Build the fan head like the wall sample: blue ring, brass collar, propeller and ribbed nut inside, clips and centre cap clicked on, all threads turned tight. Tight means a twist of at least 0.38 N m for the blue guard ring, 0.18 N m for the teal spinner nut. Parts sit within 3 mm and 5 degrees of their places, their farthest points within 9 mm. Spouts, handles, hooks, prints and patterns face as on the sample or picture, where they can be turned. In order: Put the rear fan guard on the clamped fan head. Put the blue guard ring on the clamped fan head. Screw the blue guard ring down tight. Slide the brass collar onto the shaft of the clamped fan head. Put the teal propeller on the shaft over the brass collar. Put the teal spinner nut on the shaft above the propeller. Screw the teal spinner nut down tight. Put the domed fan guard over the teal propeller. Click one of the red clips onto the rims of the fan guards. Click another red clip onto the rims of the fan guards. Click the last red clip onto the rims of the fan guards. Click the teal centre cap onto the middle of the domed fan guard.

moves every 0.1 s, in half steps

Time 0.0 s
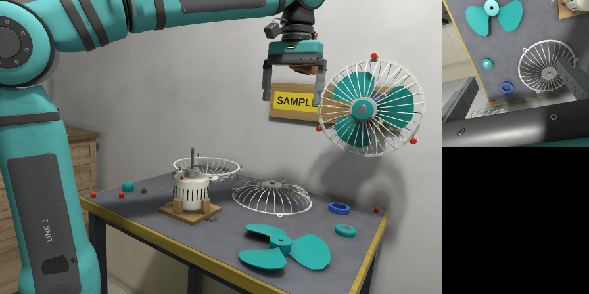C512 R540508420500600500418500558110

R498498499
R493502504
R485506512501498498500
R467516530505496497500
R447528549511492493500
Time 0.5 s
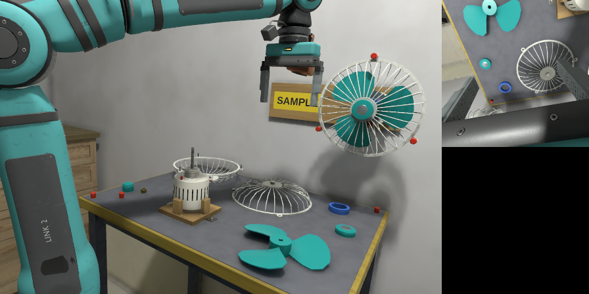C512 R538510422501600501418500557110

R429540567514490492500
R416546580516490490500
R409550586518488489500
R404552592518488489500
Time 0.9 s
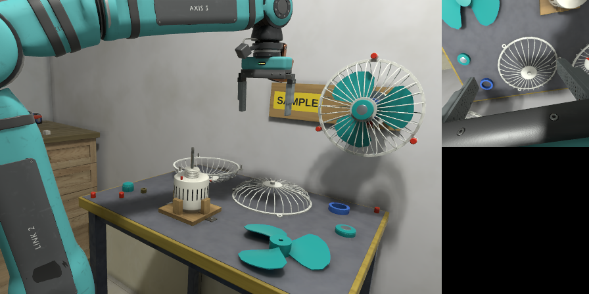C512 R526517435506599509415500552110

R404554592518486489500
R404554592518486489460
R404554592520484490460
R404552592520484490460
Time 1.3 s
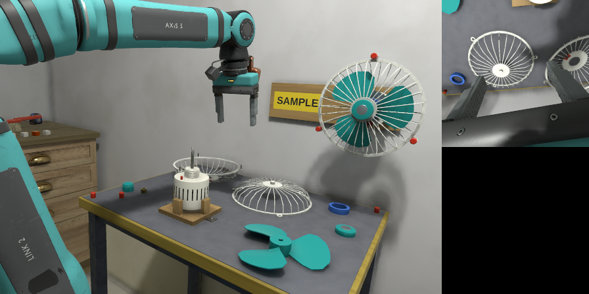C512 R510526450511598519411501545074

R404552592520482490460
R404552592518482489475
R403554592518478489500
R403554592518476489500
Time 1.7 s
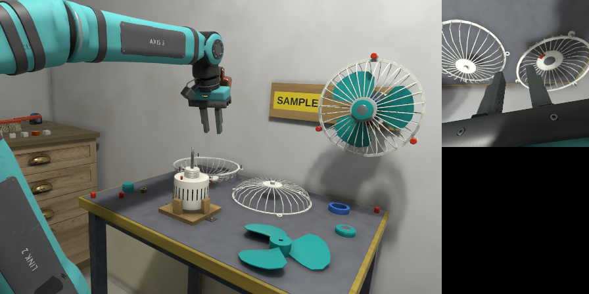C512 R494536465515595529407503536030

R403554592519472487500
R404552592519470485500
R406552591516466483500
R410552588514462482500
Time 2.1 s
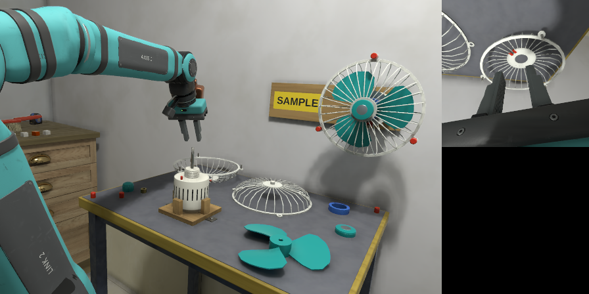C512 R478545481517590541403509520030

R415550583513460480500
R423550576511458480500
R433546568511458478500
R444546561508458477500
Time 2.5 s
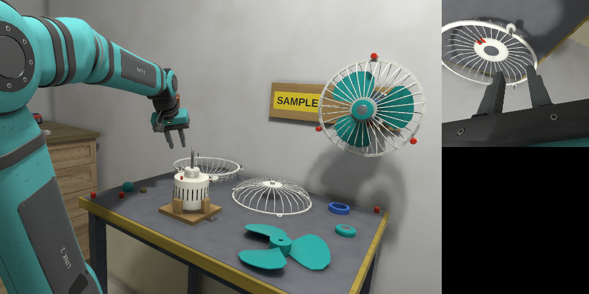C512 R465553494517585550402520499030

R454546552506460476500
R463550547506460476500
R475548540504464478500
R487544528503470481500
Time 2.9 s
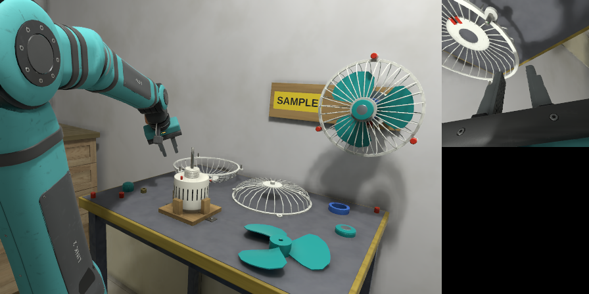C512 R458562502516581556409534478030

R494530516501480487500
hold
hold
hold
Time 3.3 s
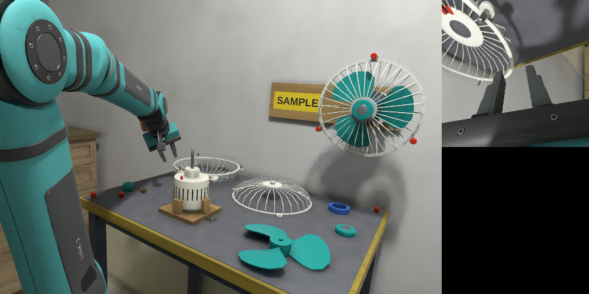C512 R458566504516580558413539470030

hold
hold
hold
R499496496
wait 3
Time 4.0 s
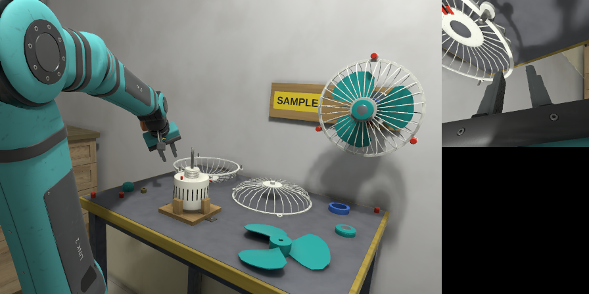C512 R458566504516580558413539470030

hold
R502504501
R507514502
R512528505502500499500
R516540506
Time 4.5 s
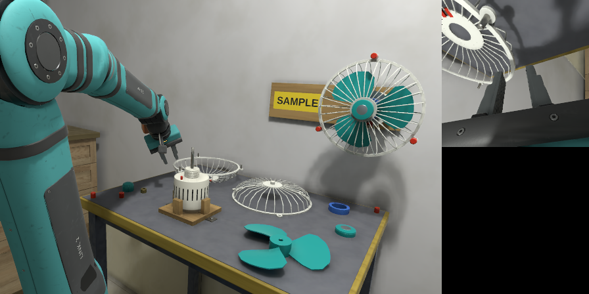C512 R459569505516580558413539470030

R520546505
R520548505
R518540506
R514532505
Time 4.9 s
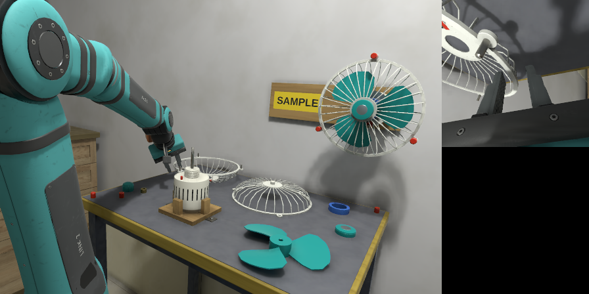C512 R462576506516580559413539470030

hold
R504506499
hold
R499498498500500500470
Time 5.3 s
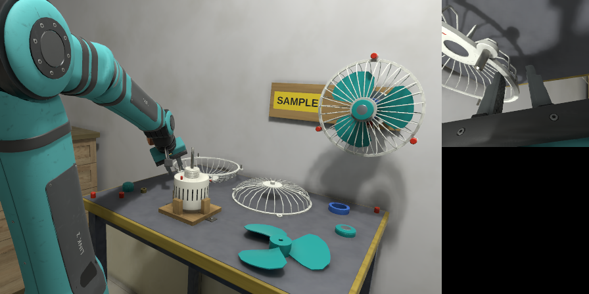C512 R463578506516579559413539470030

hold
hold
hold
R499494498
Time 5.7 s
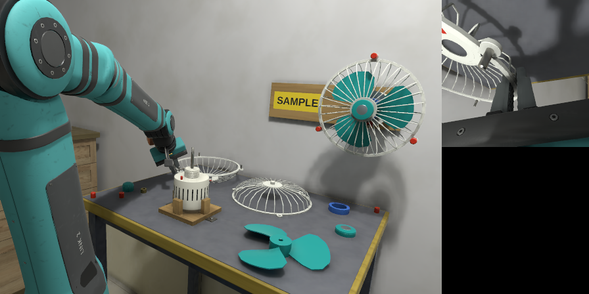C512 R463578507515580558413539470007

R499484498500502500500
R501470496502506501500
R502448491503516505500
R502432485505526509500
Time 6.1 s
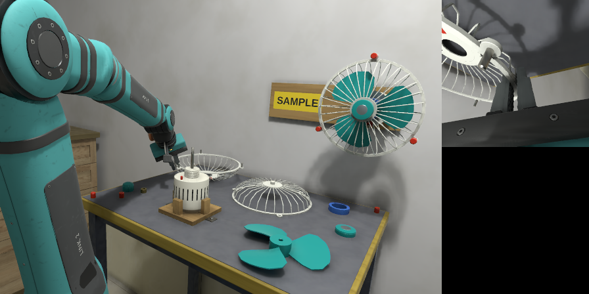C512 R463574506516580558410536475007

R503420479507534512500
R503418474508538514500
R506418467508540514500
R505418464508540514500
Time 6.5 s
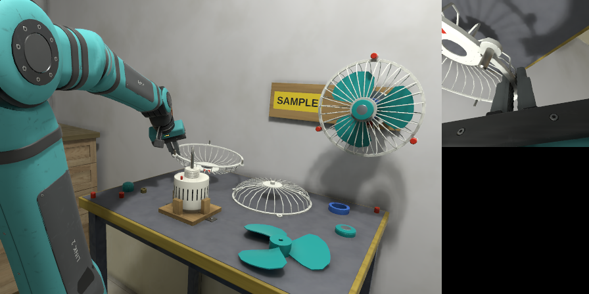C512 R464560502521580556404527497007

R505414457507542512500
R505406451509542510500
R507398442506542507500
R508390436505540505500
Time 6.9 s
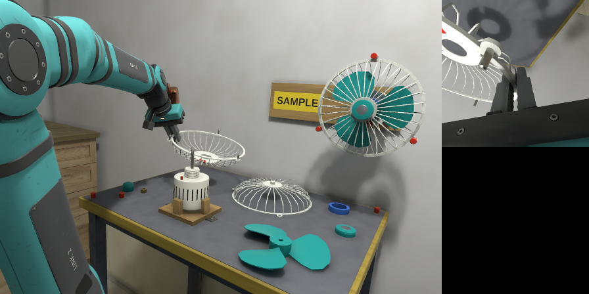C512 R465545493529580553405520523007

R505386426502536499500
R505388418498534494500
R499398403495534491500
R493416390491534488500
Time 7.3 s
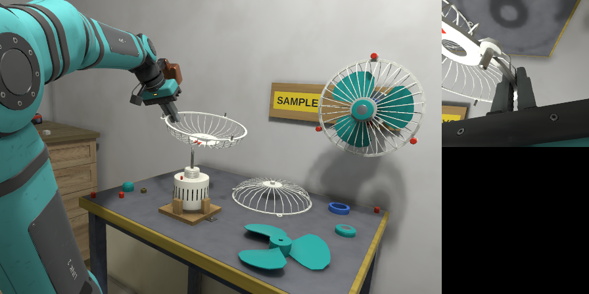C512 R466528480541579545412521542007

R485442376486534485500
R481472368479532485500
R481510381475524484500
R483540405474514486500
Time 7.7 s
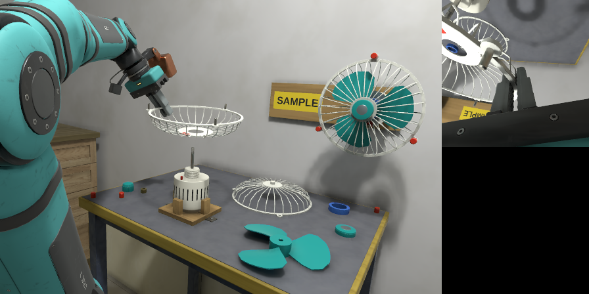C512 R463524459554579529423533554007

R488552441478506489500
R494548471
R497530490
R497514497
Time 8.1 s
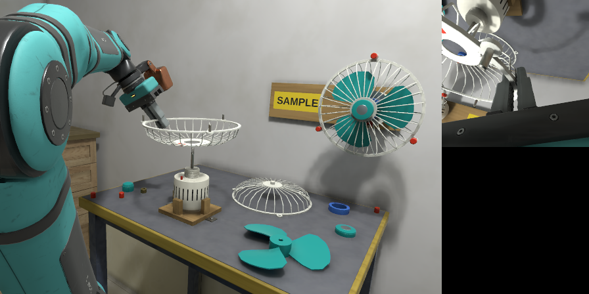C512 R463531454556579522425539553007

R498502499
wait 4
R498498501
hold
hold
R499498502496496501500
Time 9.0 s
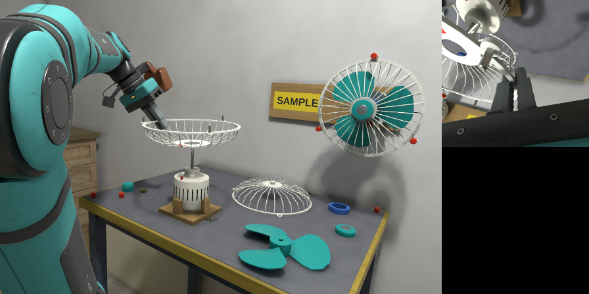C512 R462532454556580522424539553007

R499502502497492503500
R499514502
R498528501
R498550501
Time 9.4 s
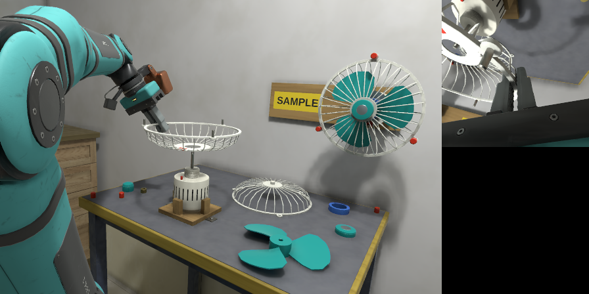C512 R462535454554581524422537550007

R498566499
R498564499
R498552499
R498530499
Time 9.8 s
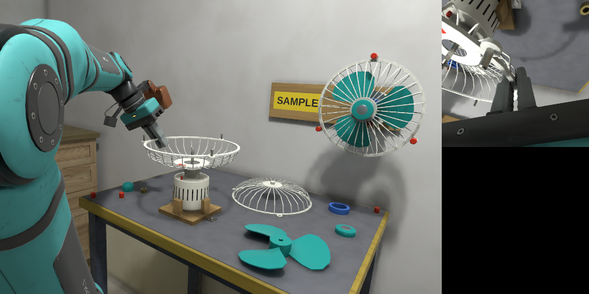C512 R462545454554581524422537550007

hold
hold
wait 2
R500498500
R502500499498500499500
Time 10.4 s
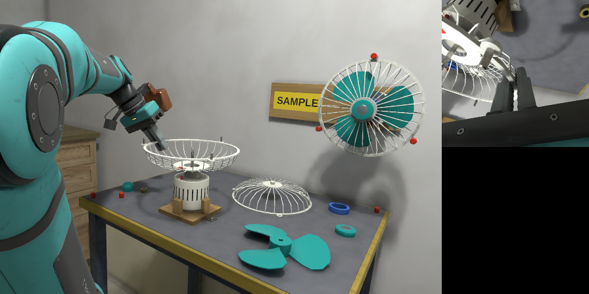C512 R462547454554581524422537550007

R501508498
R499514498
R498522499
R498524501
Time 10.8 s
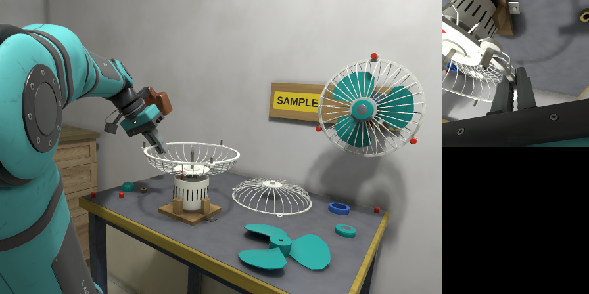C512 R462550454554581523422538550007

R498524501
R499522498
R499514498
hold
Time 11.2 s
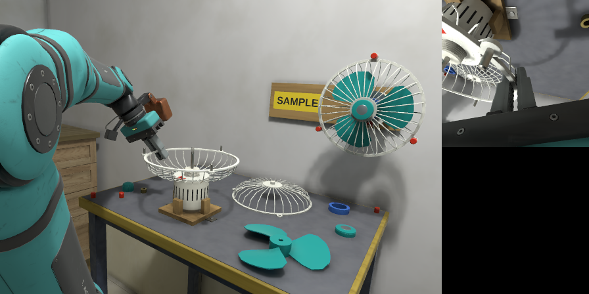C512 R463553454554581523422538550007

hold
hold
R498498501500500500523
hold
hold
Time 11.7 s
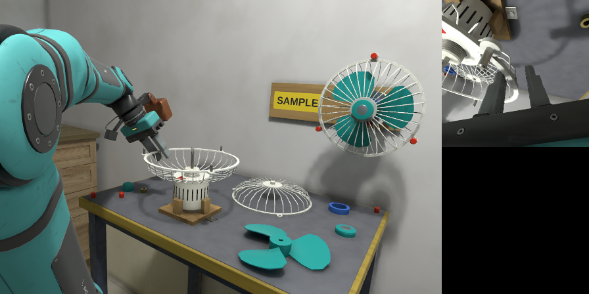C512 R462553454553581523422537550030

hold
R498494501
R492482502
R488464507
